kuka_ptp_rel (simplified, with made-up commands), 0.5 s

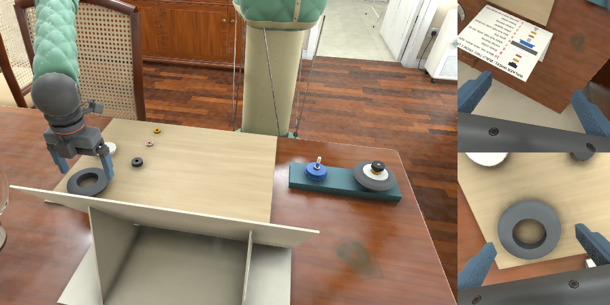R joints 79 53 -94 75 -94 75 -151, 888 -503 58, 0 1 -100, 11 99 0, 110. L joints 93 31 -69 83 88 -86 53, 934 73 512, 30 -33 -90, 5 94 -33, 110. Torso joints 683. Camera 1414 -126 578, -77 -4 -64, -7 100 1

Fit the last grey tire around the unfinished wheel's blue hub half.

R: PTP_REL {A1 -0.14, A2 0.08, A3 0.02, A4 -0.37, A5 0.06, A6 -0.15, A7 -0.45}
